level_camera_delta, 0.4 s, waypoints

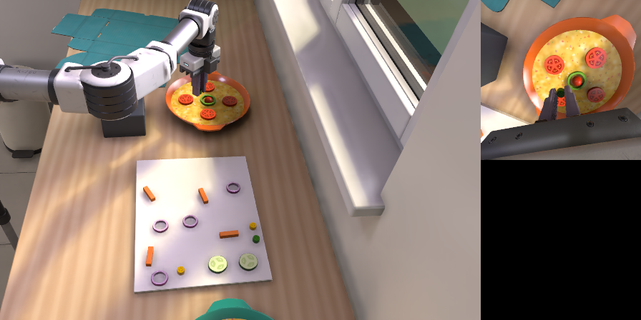R -45 733 982, -1 100 -1, 60 1 80, 15. Base. Camera 815, 7 71 70, 100 -10 0

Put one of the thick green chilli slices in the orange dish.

R518504576501500499499 B500500500
